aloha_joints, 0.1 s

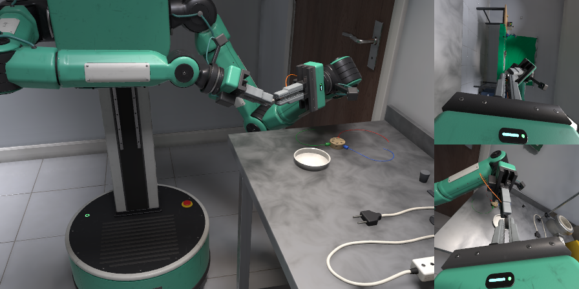R joints 90 -2 -93 88 -94 21 -36, 496 348 992, 2 91 -41, 78 24 58, 10. L joints 13 28 35 109 110 -98 -145, 487 388 987, 36 -93 -9, -10 -14 99, 8. Torso joints 544. Camera 1351 75 1369, -86 16 -49, 19 98 0
[0.221, 0.482, 0.606, 1.900, 1.921, -1.707, -2.529, 0.07, 1.571, -0.042, -1.631, 1.530, -1.633, 0.364, -0.621, 0.09, 0.544]

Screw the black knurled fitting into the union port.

[0.223, 0.478, 0.610, 1.904, 1.916, -1.711, -2.575, 0.04, 1.572, -0.042, -1.631, 1.530, -1.632, 0.366, -0.622, 0.00, 0.544]
